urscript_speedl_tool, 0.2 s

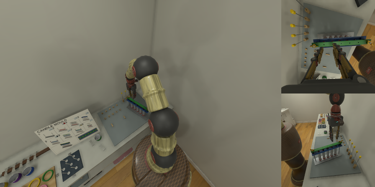R -87 784 637, 1 100 -1, 80 -1 -60, 37. Base. Camera 1057, 0 76 65, 100 0 0

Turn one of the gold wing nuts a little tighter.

speedl(in_tool([0.009, -0.133, 0.007, -0.01, 0.04, -1.68]), a=5)
rq_move(183)
set_base([0.000, 0.000, 0.00])
